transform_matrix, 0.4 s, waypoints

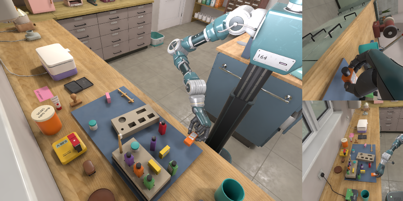R 397 -102 64, 52 -6 -85, 13 99 1, 29, tips 15 24 124, 24 67 126, 6 67 125, -10 42 56, -22 42 51. Camera 880 -25 696, -59 -41 -70, -61 79 6
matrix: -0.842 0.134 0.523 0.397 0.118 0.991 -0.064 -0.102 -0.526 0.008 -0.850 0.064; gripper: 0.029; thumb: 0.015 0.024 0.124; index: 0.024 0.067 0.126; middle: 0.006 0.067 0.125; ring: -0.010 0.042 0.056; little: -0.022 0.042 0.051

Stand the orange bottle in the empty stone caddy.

matrix: -0.869 0.412 0.274 0.392 0.397 0.911 -0.111 -0.130 -0.296 0.013 -0.955 0.108; gripper: 0.014; thumb: 0.017 0.038 0.121; index: 0.023 0.058 0.124; middle: 0.006 0.061 0.123; ring: -0.011 0.042 0.056
